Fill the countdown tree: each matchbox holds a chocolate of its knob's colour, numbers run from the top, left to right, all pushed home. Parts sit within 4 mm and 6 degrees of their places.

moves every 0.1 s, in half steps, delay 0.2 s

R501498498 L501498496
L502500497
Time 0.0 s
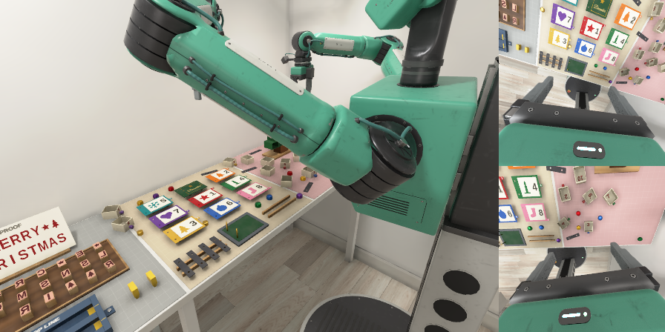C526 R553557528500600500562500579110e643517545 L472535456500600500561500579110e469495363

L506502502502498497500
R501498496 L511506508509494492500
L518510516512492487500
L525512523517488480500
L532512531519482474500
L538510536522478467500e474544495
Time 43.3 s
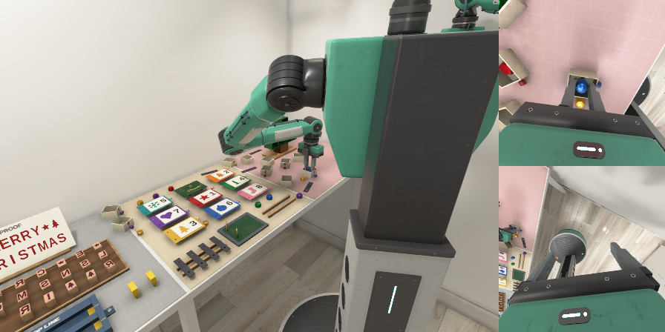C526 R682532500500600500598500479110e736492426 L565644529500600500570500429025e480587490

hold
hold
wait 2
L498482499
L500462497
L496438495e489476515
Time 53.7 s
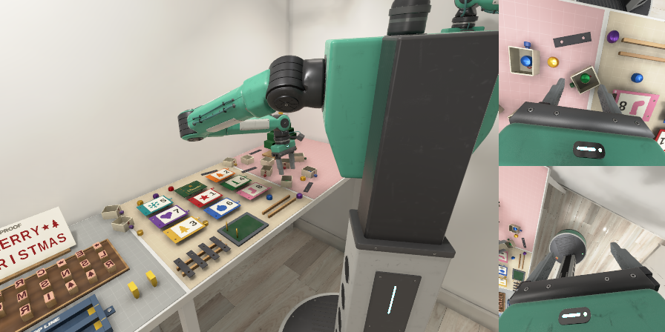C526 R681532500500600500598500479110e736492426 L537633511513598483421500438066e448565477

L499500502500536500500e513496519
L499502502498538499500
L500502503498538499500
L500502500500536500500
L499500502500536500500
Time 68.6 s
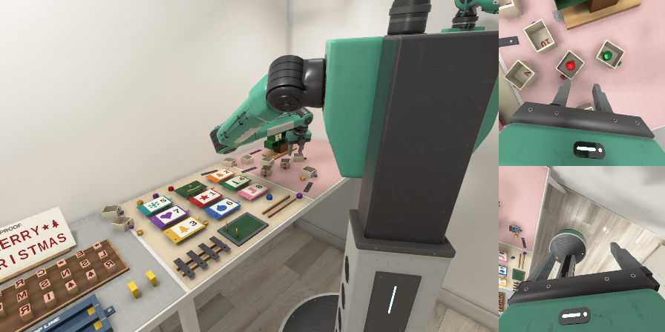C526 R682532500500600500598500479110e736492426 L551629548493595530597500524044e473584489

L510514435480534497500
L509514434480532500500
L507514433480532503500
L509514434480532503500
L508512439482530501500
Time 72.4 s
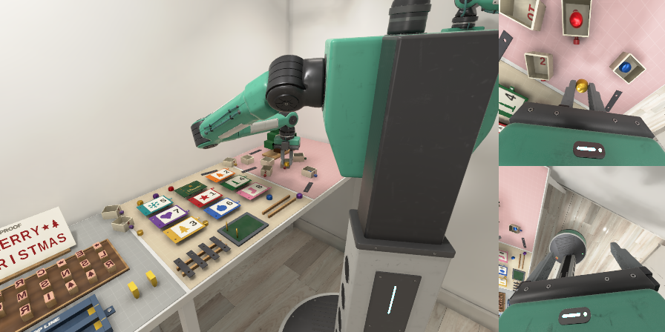C526 R681532500500600500598500479110e736492426 L533632531500600500594500466025e454571479

L405502555502508501500
L407502553502508501500
L407502553500506500500e484474495
L405502552500506500500
L407502553502506501500
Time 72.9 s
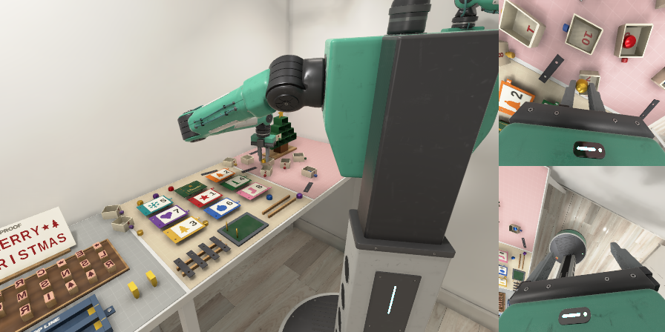C526 R681532500500600500598500479110e736492426 L508633546500600500592500460025e447563476

L407502553502506501500
L408502551500506500500
L409502550500506500500
L416502547502506501500
L436500537
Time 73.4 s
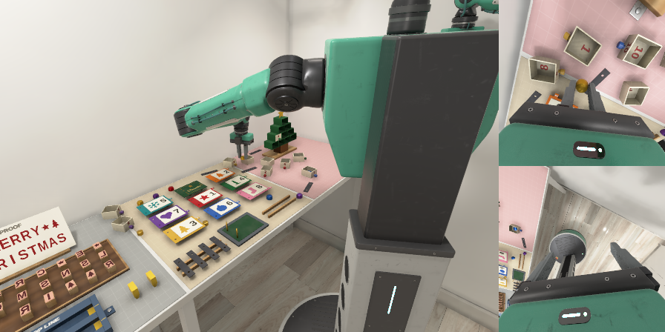C526 R681532500500600500598500479110e736492426 L484634560501600500589499455025e446561476

L459498522500504503500
L481498509
hold
hold
hold
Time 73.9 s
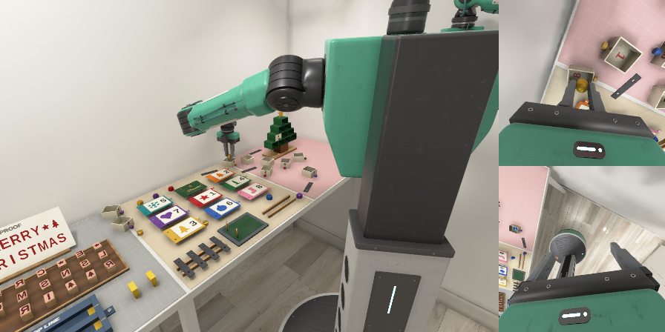C526 R681532500500600500598500479110e736492426 L469635569500600500587500451025e448561479

hold
hold
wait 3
L500510500501496498500
L497524500501494498500
L497538500
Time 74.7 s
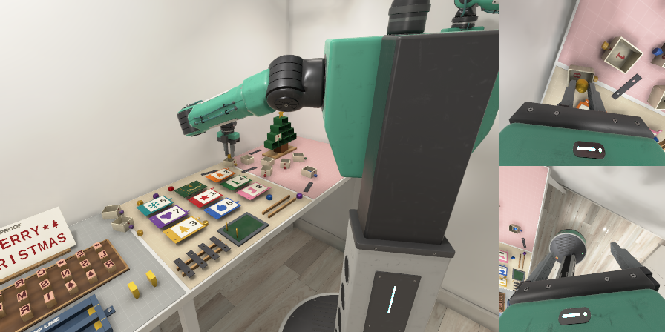C526 R681532500500600500598500479110e736492426 L469636569500600500588500453025e448562479

L498544499
L501534498
L501520498500500500504
hold
hold
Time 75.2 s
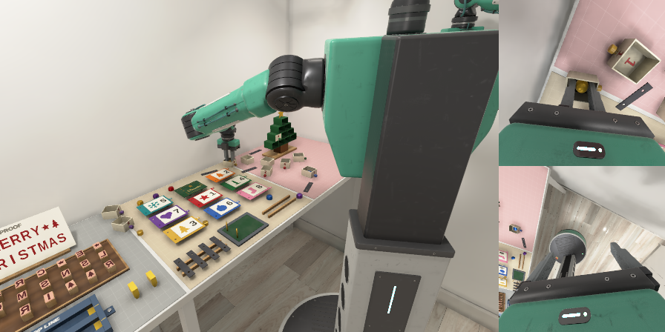C526 R681532500500600500598500479110e736492426 L469645569500600500589500454025e451565480

hold
hold
L500498497
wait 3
L501484498
L501466498
L501442498e488474503
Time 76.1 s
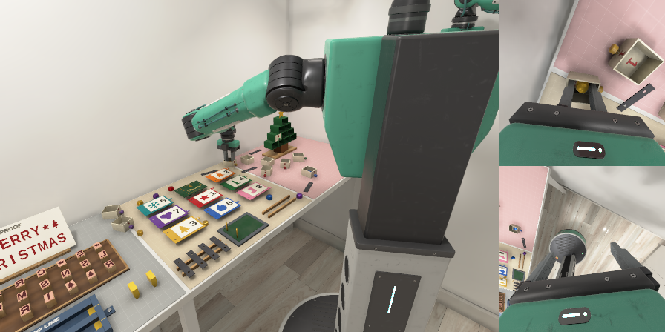C526 R681532500500600500598500479110e736492426 L469646569500600500589500454029e451566480

L507428500500502500500
L525444503500508500500
L544472505500516500540
L560496509500526500540
L568508513500532500540
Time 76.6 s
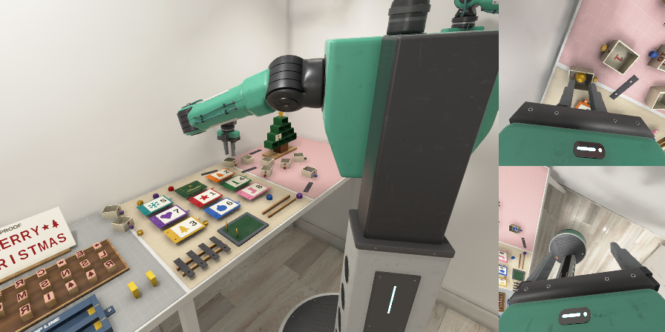C526 R681532499500600500598500479110e736492426 L472632570500600500587500450029e449561481

L573514512500534500520
L567512510500532500500
L550508507500524500500
L532504504500514500500
L514500501500506500500
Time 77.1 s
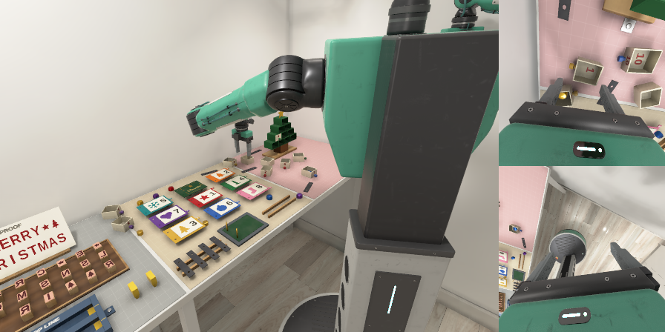C526 R681532500500600500598500479110e736492426 L490635573500600500569500427074e456565487

hold
hold
L497506498
L494516498
L496524499500498500500
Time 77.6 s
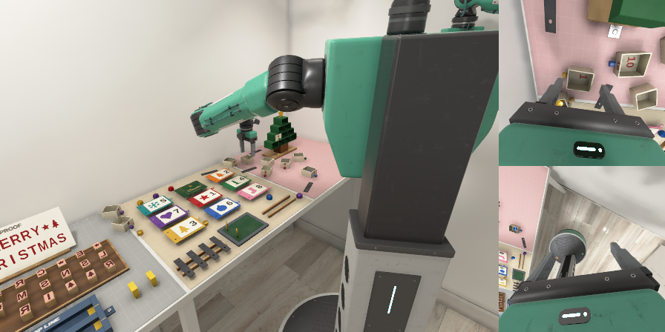C526 R681532500500600500598500479110e736492426 L493635574500600500566500424074e457565488

L498526499
L498522499
L500514497
hold
hold
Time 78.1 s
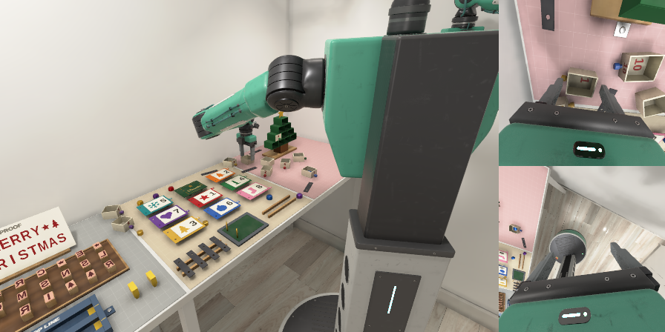C526 R681532500500600500598500479110e736492426 L492641574500600500566500425074e459568488

L501498498502500501478
hold
hold
hold
hold
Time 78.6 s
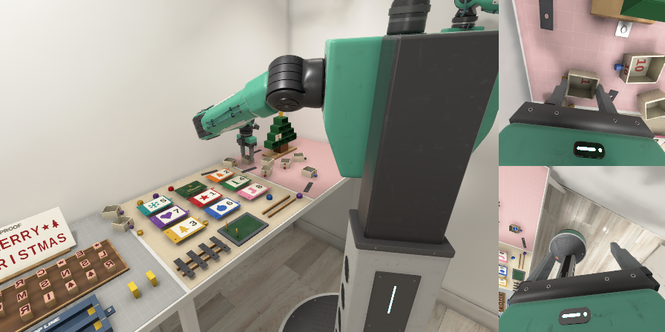C526 R681532500500600500598500479110e736492426 L492642574500600500566501425055e459568488

hold
L500480497
L500462497
L501444496
L500440493498498499500e488474503
L502458494498488499500
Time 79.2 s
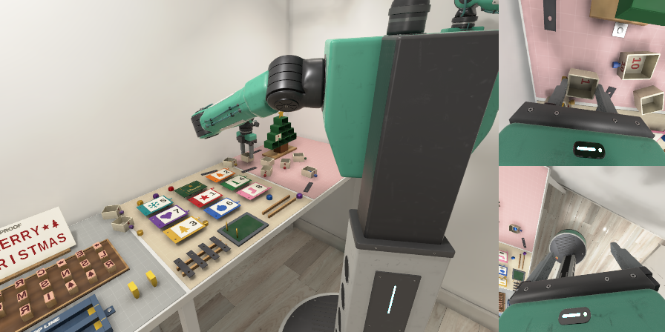C526 R681532500500600500598500479110e736492426 L492636574500600500566501425055e457566487

L502484494500476500500
L502496494500468500500
L499498494500464500500
L500498493500464500500
L503498492500464500500
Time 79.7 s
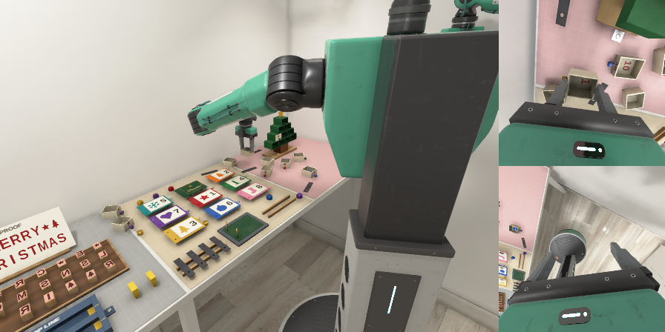C526 R681532500500600500598500479110e736492426 L492630573500600500582500442055e455564487

L502498494502462501500
L502498494502462501500
L502500494500464500500
L501500496500464500500
L499500494500462500500
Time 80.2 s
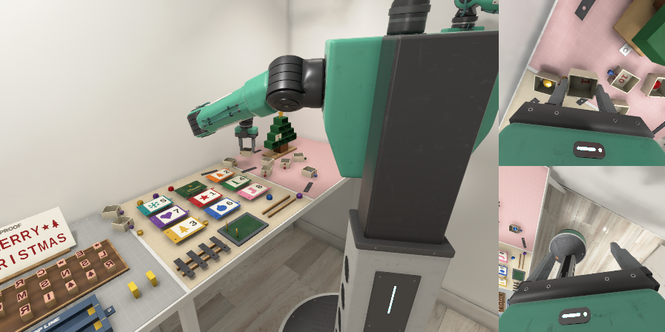C526 R681532500500600500598500479110e736492426 L493631571500600500597500474055e455565486

L500500493501462498500
L502500494503464500500
L502498494502464501500
L502498494500464500500e502500501
L502500494500462500500
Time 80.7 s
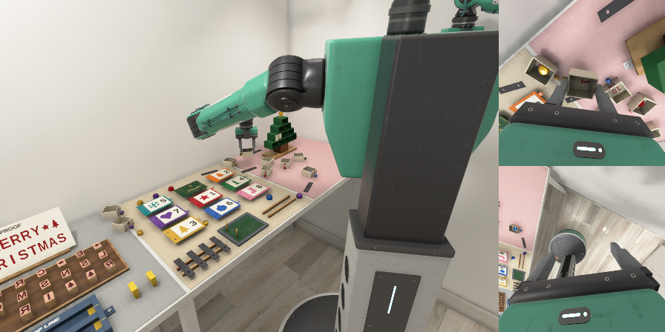C526 R681532500500600500598500479110e736492426 L493631570500600500600500509055e455566484

L500500493500462500500
L500500493500464500500
L500500493500464500500
L502500494500462500500
L502500494502462501500
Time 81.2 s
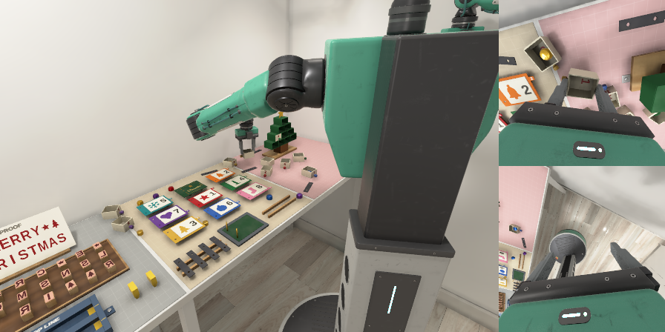C526 R681532500500600500598500479110e736492426 L493631569500600500592500540055e454567484

L502500494502464501500
L502498494500464500500
L501498496500464500500
L501500496500464500500
L500500493500462500500
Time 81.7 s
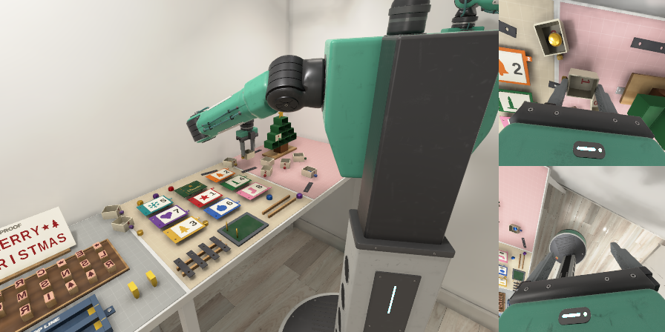C526 R681532500500600500598500479110e736492426 L494632568500600500569500572055e455569483

L500500493503462500500e498500499
L502500494503464500500
L501498496500470500500
L501498496500474500500
L501498496500478500500
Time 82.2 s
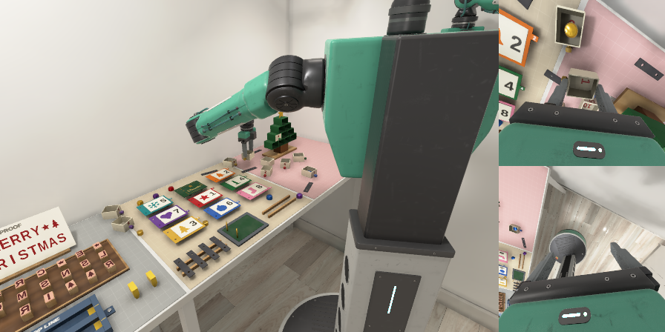C526 R681532500500600500598500479110e736492426 L494633567500600500542500591055e454570482

L501502496500482500500
L501512496500490500500
L500524497
L500534497
L501534498
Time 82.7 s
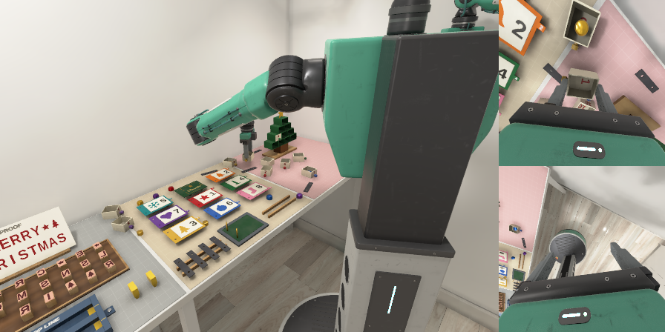C526 R681532500500600500598500479110e736492426 L494636566500600500529500596055e455571481

L501526498
L500516497
L500508497
hold
hold
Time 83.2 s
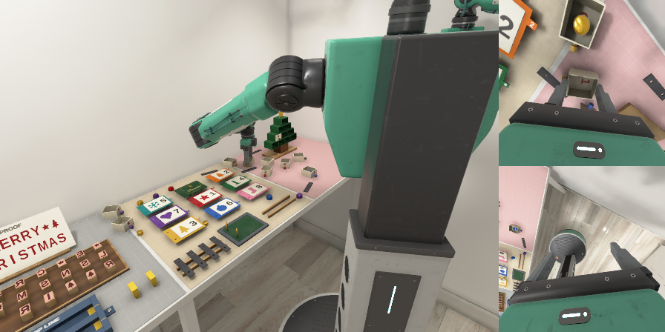C526 R681532500500600500598500479110e736492426 L494642566500600500529500596055e457574481

hold
L500496497500498500513
hold
hold
hold
hold
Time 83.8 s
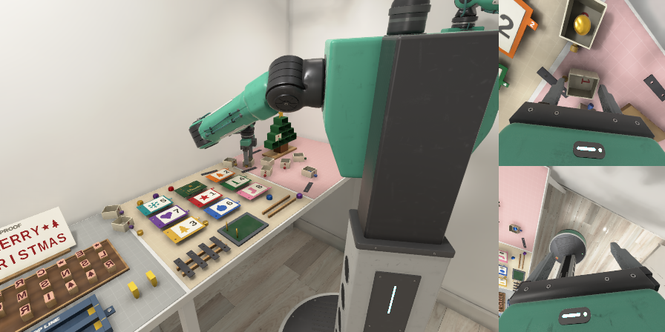C526 R681532500500600500598500479110e736492426 L494642566500600500528500596068e456574481

hold
L501482498
L500464497
L487448491502502501500
L471444481500502500476
L446462463500504500500
L422490448500508500500
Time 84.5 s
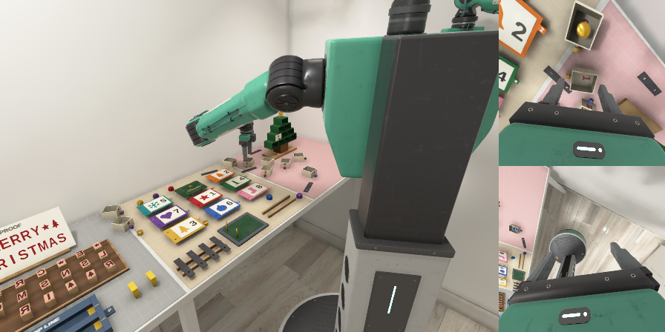C526 R681532500500600500598500479110e736492426 L491633564500600500529500596053e452570479

L409502441500508500500
L408502440500508500500e445446443
L408504440498508499500
L408504440498508499500
L409502438500508500500
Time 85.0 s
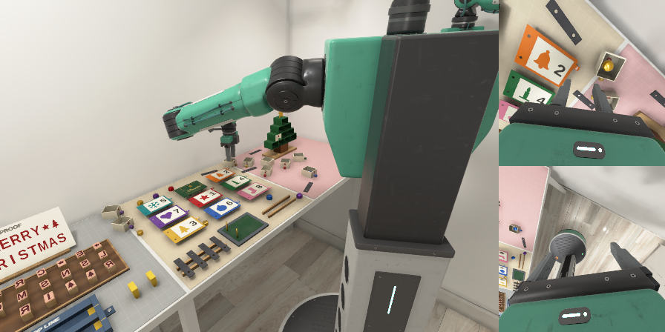C526 R681532500500600500598500479110e736492426 L467632549500600500536500593044e437556463

L409500438500510500500
L408502440500510500500
L408502440500508500500
L409502441500508500500
L411502439500508500500
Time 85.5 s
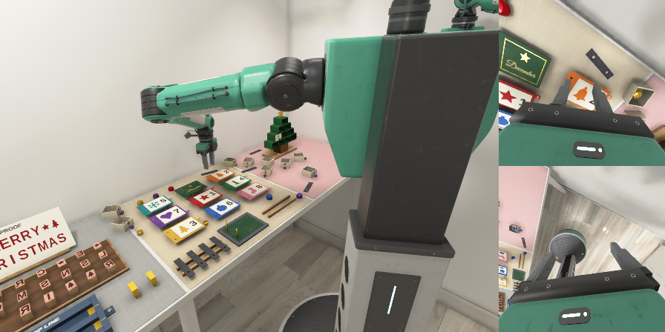C526 R681532500500600500598500479110e736492426 L442634533500600500544500590044e428536451

L409502438500508500500
L409502438497508500500
L411502439497508500500
L417504444500508500500
L438502457
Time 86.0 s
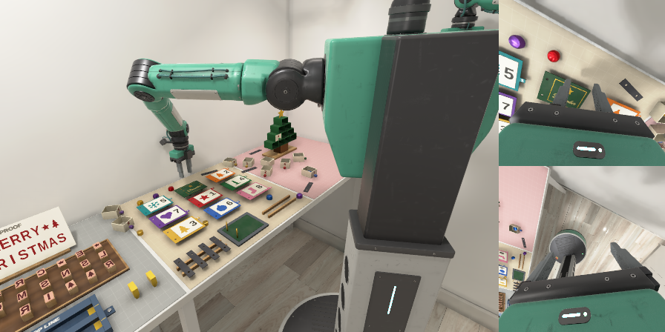C526 R681532500500600500598500479110e736492426 L416636517500600500550500586044e427519447

L460498470500504500500
L482498484
hold
hold
hold
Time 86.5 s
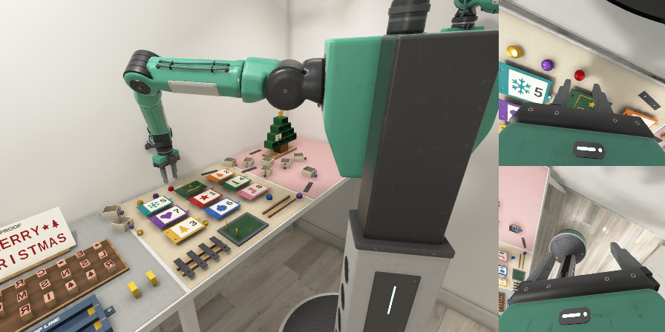C526 R681532500500600500598500479110e736492426 L406636511500600500553500585044e427516447

L501496498
L500498497
L496512495
L493526492
L495538494
L498540496500498503500
L502532497
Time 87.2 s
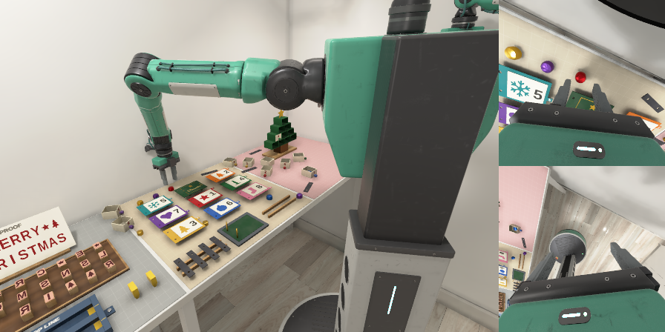C526 R681532500500600500598500479110e736492426 L405640510500600500553500585044e427521447

L501518498
L501506498
hold
L500496497500502500479
hold
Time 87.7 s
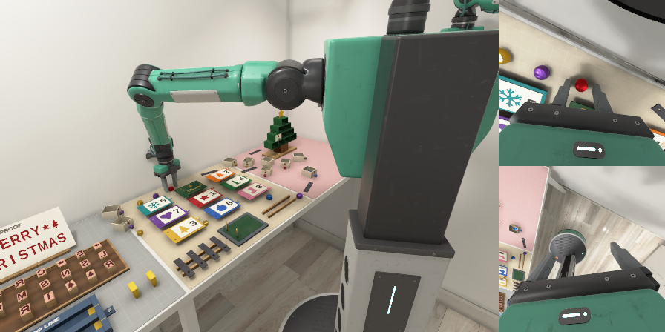C526 R681532500500600500598500479110e736492426 L405647510499600500552500585044e427525448

L501498498
hold
hold
hold
L501480498
L503460500
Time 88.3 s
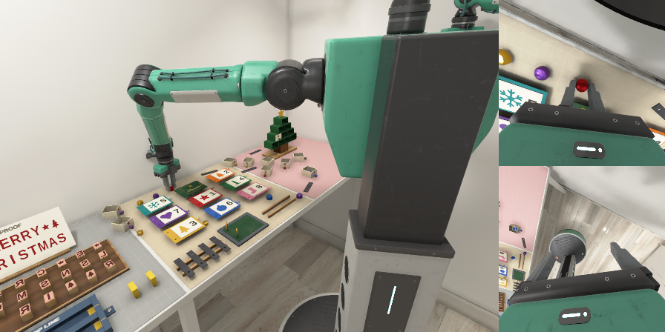C526 R681532500500600500598500479110e736492426 L405647510499600500553500585025e427526448

L510434500
L525422503501498498500
L558442513501496498500
L587474520500494500500
L602494523500494500500
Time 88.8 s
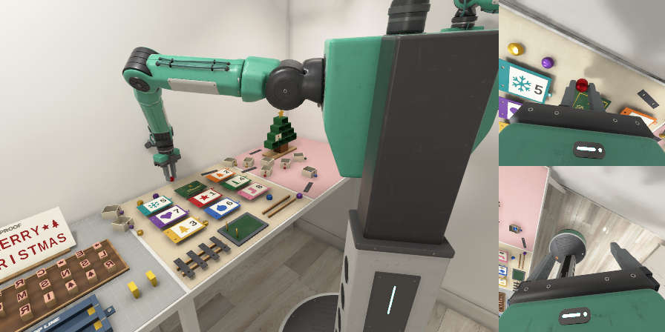C526 R681532500500600500598500479110e736492426 L411632512500600500552500586025e427512446

L607500527500492500500
L608502525500492500500
L608502525501492498500
L608500525501492498500
L608500525500492500500
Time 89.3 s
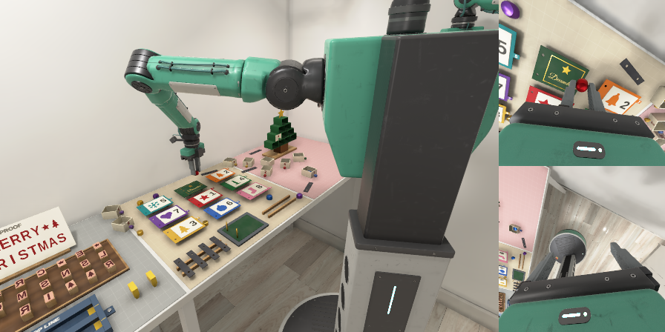C526 R681532500500600500598500479110e736492426 L437632518500600500546500589025e427515447

L607502527500492500500
L607502527501492498500
L607502527501494498500
L608500525500494500500
L608502525502492501500e532596538
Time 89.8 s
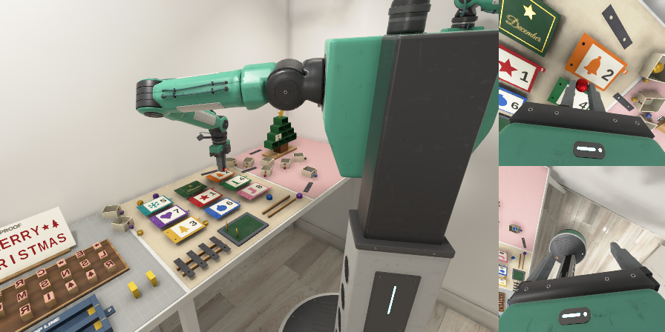C526 R681532500500600500598500479110e736492426 L469633526500600500539500592025e428540451

L607502527502492501500
L607500527501492498500
L607502524501492498500
L604502524500492500500
L598500522500494500500
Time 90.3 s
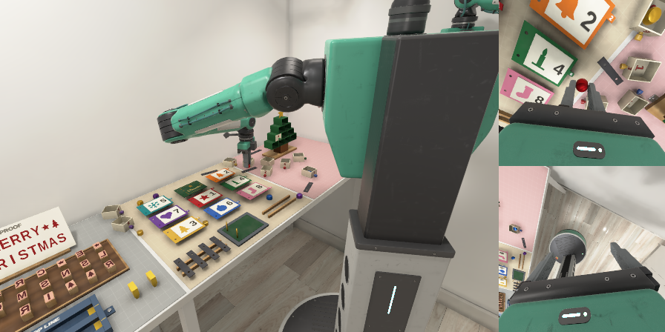C526 R681532500500600500598500479110e736492426 L498634534500600500532500595025e439564462

L577500517501496498500
L549500511
L522500504500498500500
hold
hold
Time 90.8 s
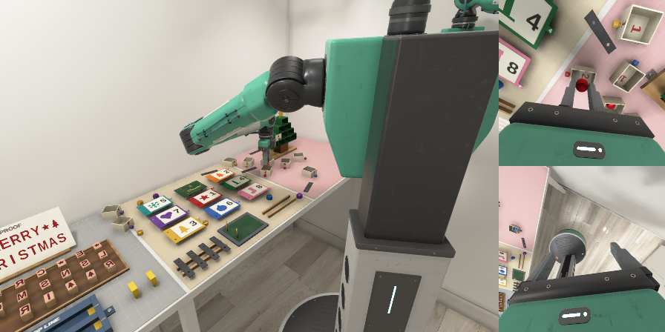C526 R682532500500600500598500479110e736492426 L516634538500600500529500596025e450575470

hold
hold
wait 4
L494514498
L491530498502500501500
L494542498
